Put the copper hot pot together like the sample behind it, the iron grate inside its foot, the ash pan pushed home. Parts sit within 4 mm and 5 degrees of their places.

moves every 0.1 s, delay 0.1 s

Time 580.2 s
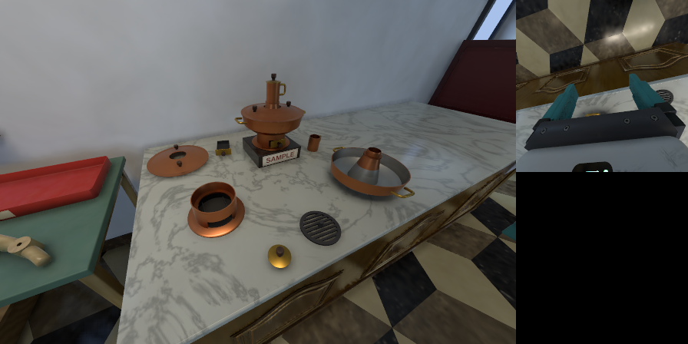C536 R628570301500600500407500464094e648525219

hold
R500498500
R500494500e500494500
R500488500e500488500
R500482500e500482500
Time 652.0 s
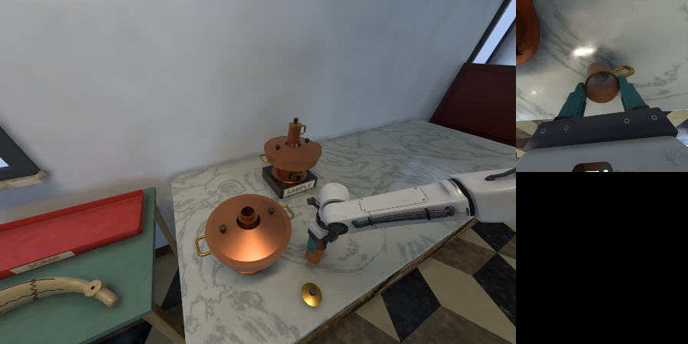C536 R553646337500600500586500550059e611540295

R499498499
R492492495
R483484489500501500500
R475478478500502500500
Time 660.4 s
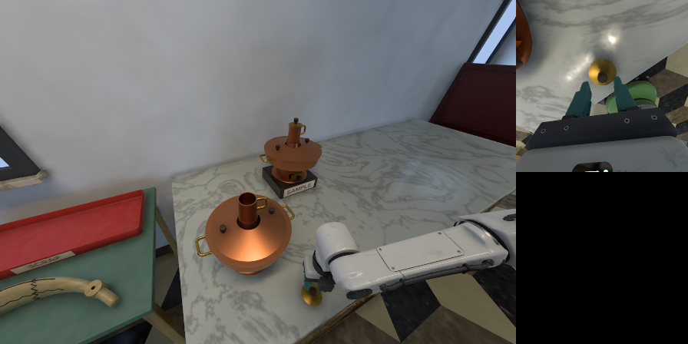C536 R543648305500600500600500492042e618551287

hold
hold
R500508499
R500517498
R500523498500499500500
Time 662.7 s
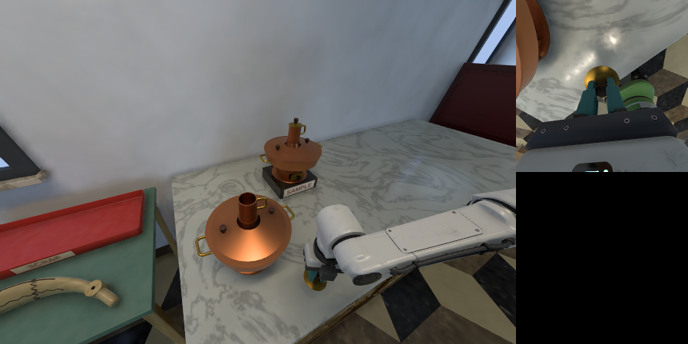C536 R540632307500600500600500493020e618541289

R482451514
R480453516
R477455518
R474457520
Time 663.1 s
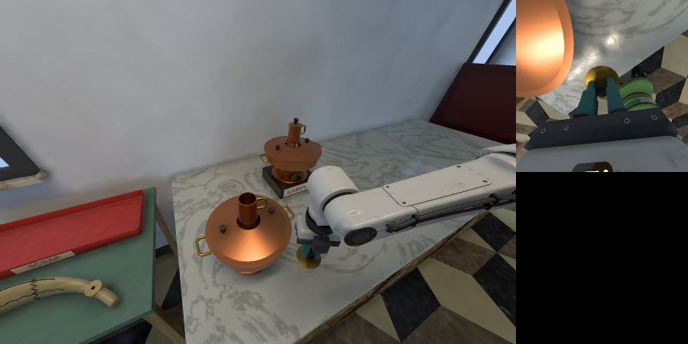C536 R533611312500600500600500493020e613527293

R471460522e474474514
R469463524500501500500
R467466526
R466468527
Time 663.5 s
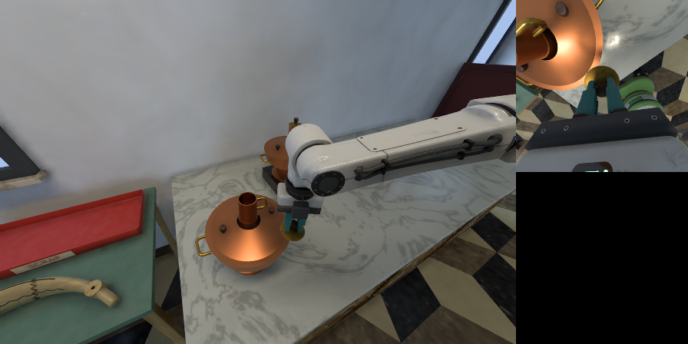C536 R520595322500600500600500492020e603516299

R465471528
R463474528e462490514
R462478529e458492514
R462483530e458497513
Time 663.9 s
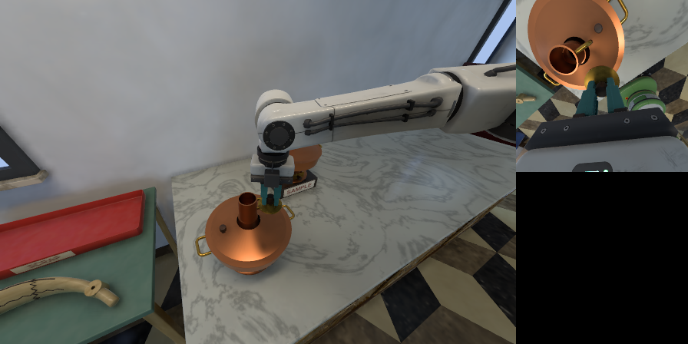C536 R505583334500600500600500492020e588512305

R466493527e463504511
R472502521e468508509
R483509513e480509506
R492512507
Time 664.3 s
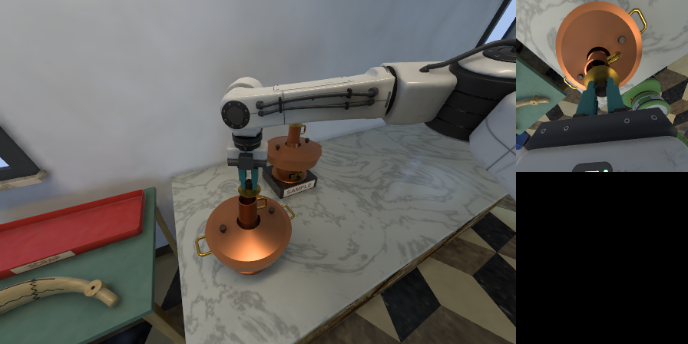C536 R492581344500600499600500492020e572512310

R498508502
hold
hold
hold
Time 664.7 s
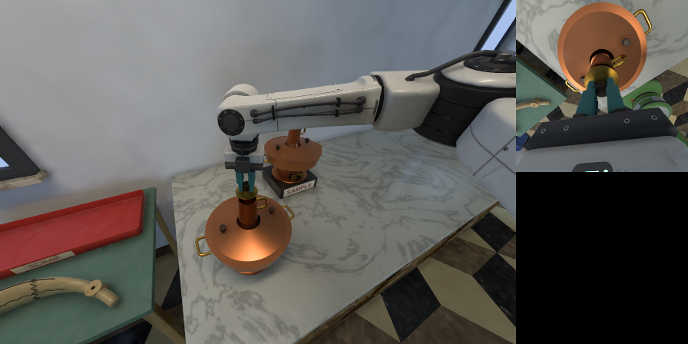C536 R491584345500600500600500492020e569515311

R500500500
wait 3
R501506500
R501512501
R501514501
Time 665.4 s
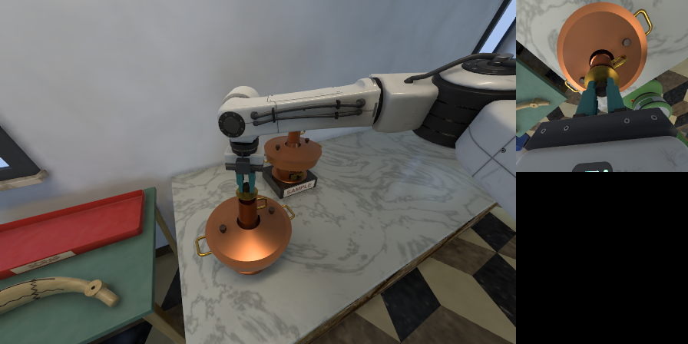C536 R491586345500600500600500492020e569515311

R500511500
R500509499
R500507499
R500504500
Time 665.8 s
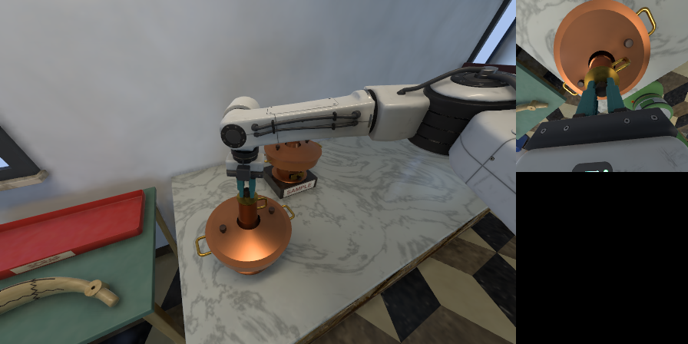C536 R491591345500600500600500492020e569519311

hold
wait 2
R501499500500500500515
hold
hold
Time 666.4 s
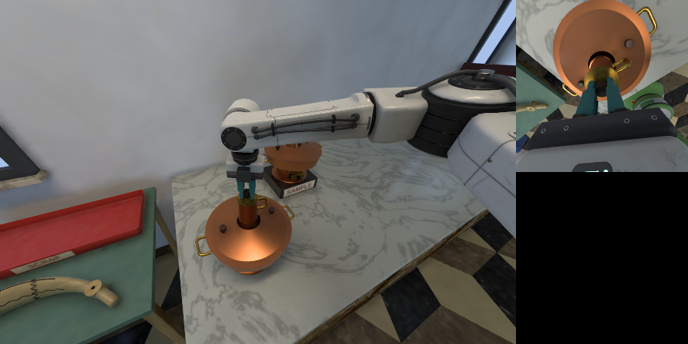C536 R491591345500600500600500492020e569520312

hold
hold
hold
hold
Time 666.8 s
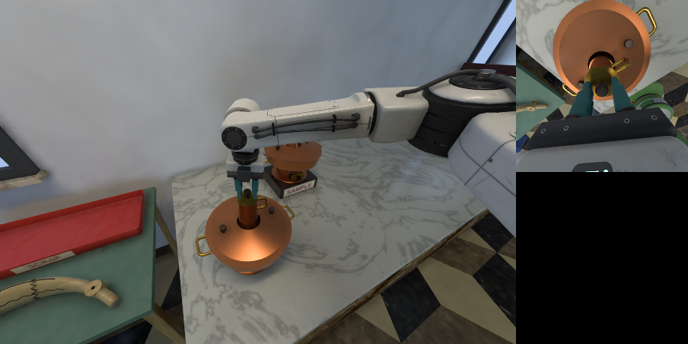C536 R491591345500600500600500492035e569520312

hold
R500489499e498490499
R500477499500500500540
R504465497500500500540
R510462494500500500540
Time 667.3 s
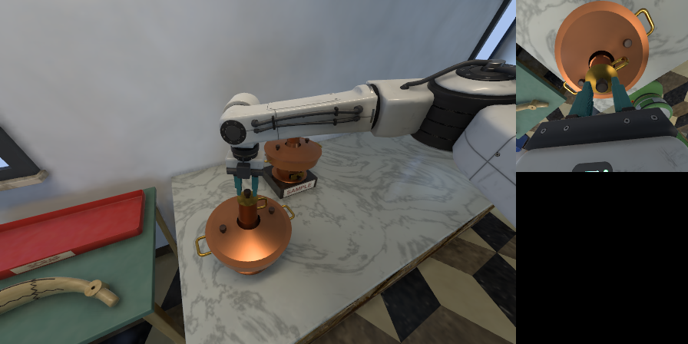C536 R491587345500600500600500492035e569516311

R520464487500500500540e521476490
R530471480500500500540e532476486
R538480475499500500540e539481483
R540488473499500500536e542487481
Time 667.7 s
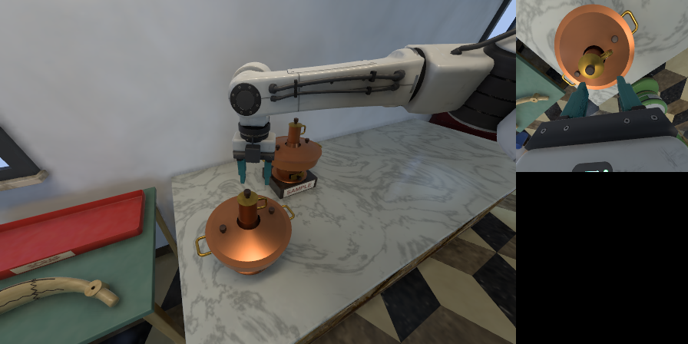C536 R499573340500600501600500492058e578507307

R537494475e539491481
R531497479
R523499484
R515499489e516506494
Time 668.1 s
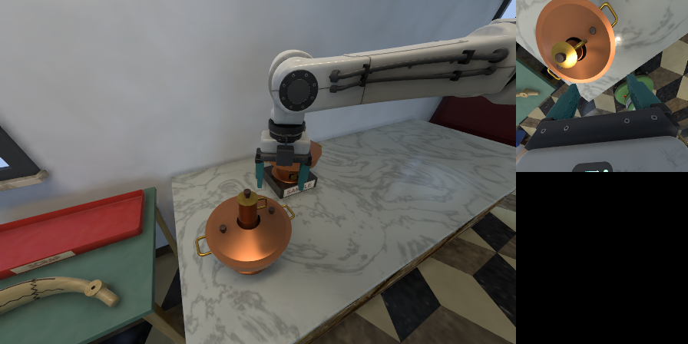C536 R514569330500600500600500492092e594503299

R508499494e508507498
hold
hold
R500500500
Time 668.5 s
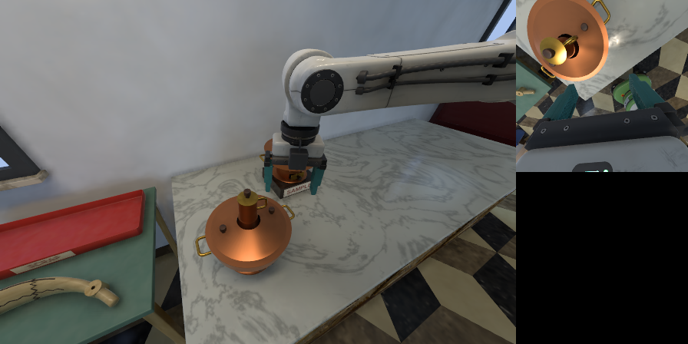C536 R518569327500600500600500492094e599504297

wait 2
R495505507500506500460
R491511515500513500460
R488514519500521500460
R488512519500527500500e482502510
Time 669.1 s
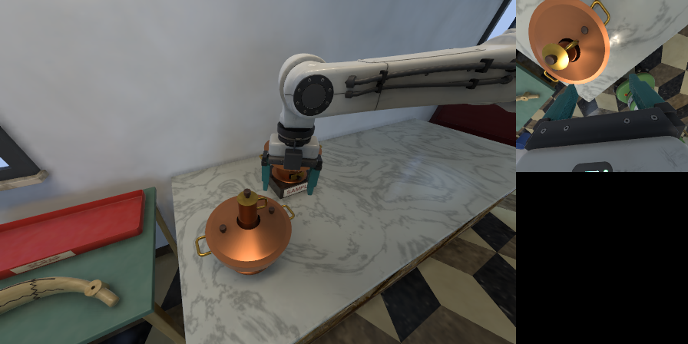C536 R516571330500600500599500483094e596505299

R488510518501529500460e481500509
R488509518501530500465e484500507
R489509517501530500500e484502507
R490508516500530500500e484502507
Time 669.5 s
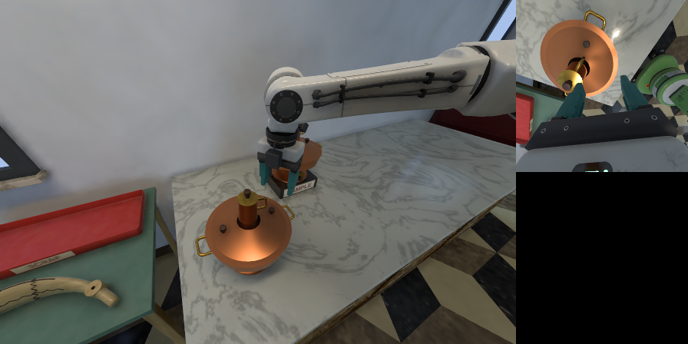C536 R511576338500600500584500445061e589507303

R490510516500529500500e484503507
R489512516500529500500e483504507
R490516515501528500500
R491518513501525500500
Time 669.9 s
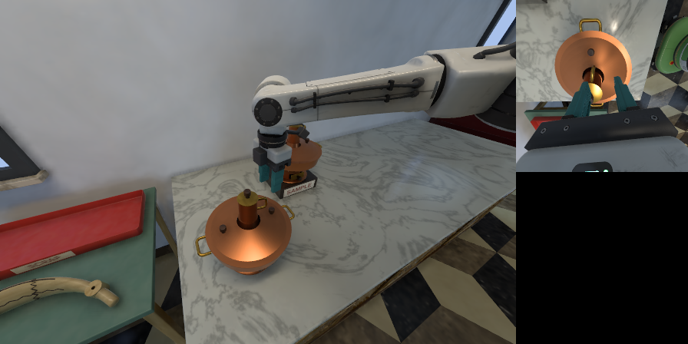C536 R507581345500600499553499415044e582508306

R495518508500517500500
R498514504500509500500
R499508501
hold
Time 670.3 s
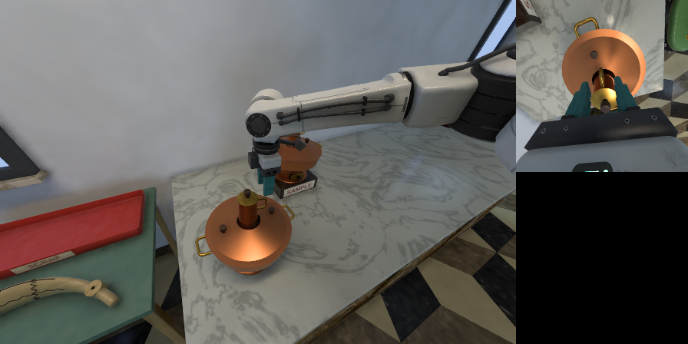C536 R504588349500600500529499404044e578512308

R500500500
hold
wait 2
R501507500
R501515501501501501500e501506501
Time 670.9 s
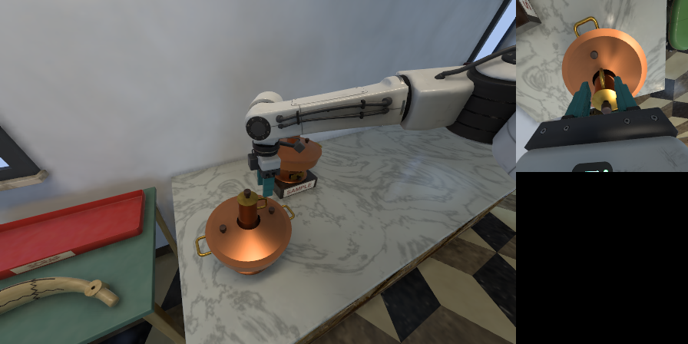C536 R504588349500600500528500404044e578513308

R501521501e500508502
R500520500500500500466
R500518499
R500513499
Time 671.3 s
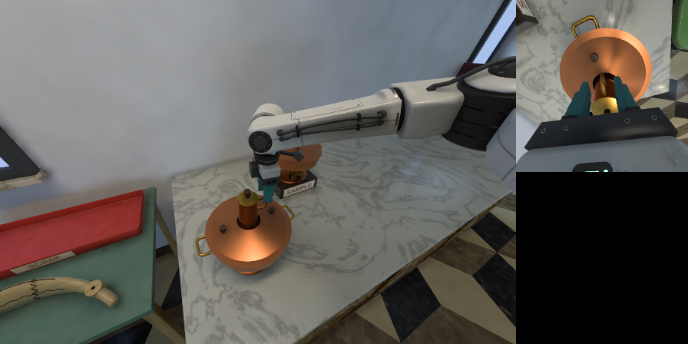C536 R504596349500600500528500404044e578516309

R501506500
hold
hold
hold
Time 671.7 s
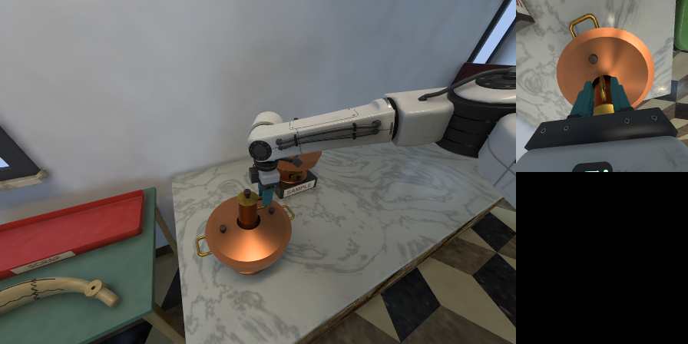C536 R504600349500600500528500404028e578518310

hold
hold
hold
R499500503500494500500
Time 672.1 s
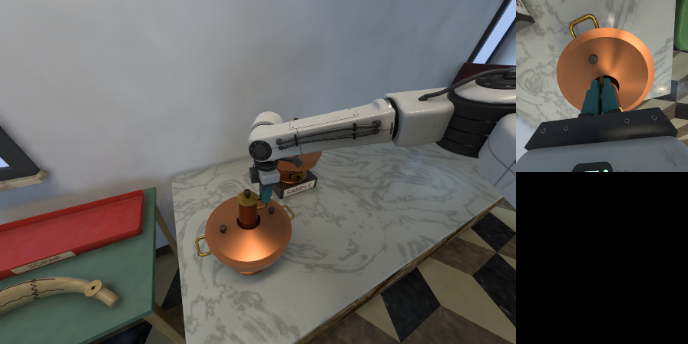C536 R505600349500600500528500404009e578518310

R498500505500488500517
R497500506500487500500
R497499505500489500500
R498499503500493500500
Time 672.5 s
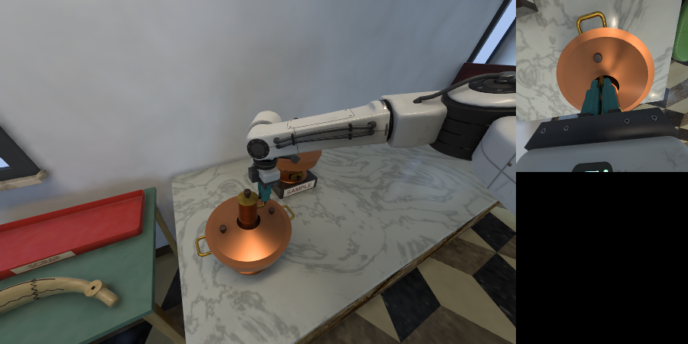C536 R504600351500600500542500409009e577520310

hold
hold
hold
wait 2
R500488500e501491498
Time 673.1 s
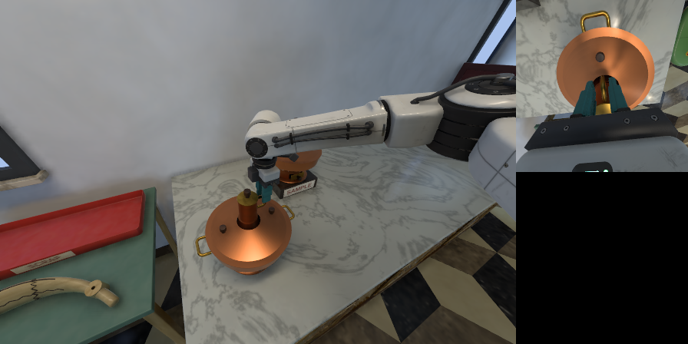C536 R503600352500600500546500411026e576520310

R501476500500500500540e502482496
R504465497501500500540
R510463493500500500540
R520465487500500500540
